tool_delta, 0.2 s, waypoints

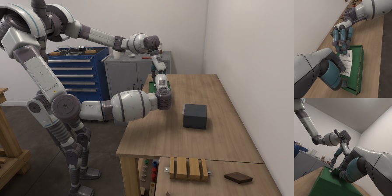R 56 448 1051, 2 57 82, 11 -82 56, 0, tips 22 49 153, 30 65 155, 6 67 154. L 43 456 1153, -13 98 15, -61 -20 76, 29, tips 21 -33 153, 30 -81 154, 6 -82 154. Base. Camera 559, -3 45 89, 100 6 0

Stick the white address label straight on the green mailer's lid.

R499500501500500500500t502507498i500496499m499498499 L498501510499500500504t500500500i500494500m500498500 B500500500
